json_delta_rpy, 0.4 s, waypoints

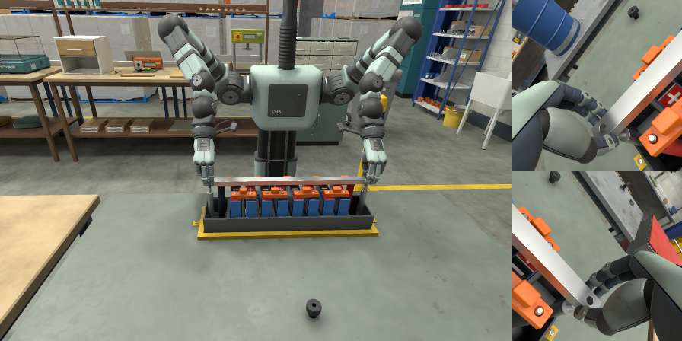R 496 -267 156, 1 0 -100, 100 0 1, 17, tips 13 23 104, 20 52 105, 4 52 105, -8 36 47. L 495 187 154, 1 -1 -100, -100 0 -1, 17, tips 12 -24 104, 20 -53 105, 5 -53 105, -9 -35 47. Base. Camera 1216 -183 572, -88 6 -47, 5 100 2

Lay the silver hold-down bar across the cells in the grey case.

{"right": {"position": {"x": -0.4, "y": 0.3, "z": -2.3}, "rotation": {"roll": 0.0, "pitch": 0.2, "yaw": 0.0}, "grip": 0.02, "thumb": {"thumb_x": 2.4, "thumb_y": 22.1, "thumb_z": -7.8}, "index": {"index_x": -1.9, "index_y": -12.9, "index_z": -4.9}, "middle": {"middle_x": -0.2, "middle_y": -9.4, "middle_z": -4.0}, "ring": {"ring_x": 0.0, "ring_y": -0.9, "ring_z": 0.8}}, "left": {"position": {"x": -0.3, "y": 0.3, "z": -2.3}, "rotation": {"roll": 0.2, "pitch": 0.1, "yaw": -0.5}, "grip": 0.02, "thumb": {"thumb_x": 3.1, "thumb_y": -22.0, "thumb_z": -8.6}, "index": {"index_x": -1.7, "index_y": 11.4, "index_z": -3.9}, "middle": {"middle_x": -0.9, "middle_y": 8.7, "middle_z": -4.1}, "ring": {"ring_x": 0.0, "ring_y": 0.0, "ring_z": -0.1}}, "base": {"forward": -0.2, "left": 0.6, "turn_left": 0.0}}
